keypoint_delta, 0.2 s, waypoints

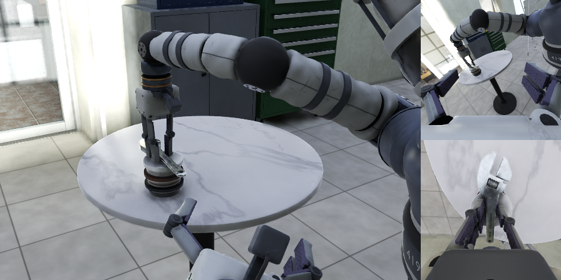R -113 403 882, 1 100 0, 83 -1 55, 27. L 37 282 400, 15 7 99, 91 39 -17, 120. Camera 504, 0 40 92, 100 0 0

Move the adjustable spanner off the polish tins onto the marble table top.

R500500500522500515478500485
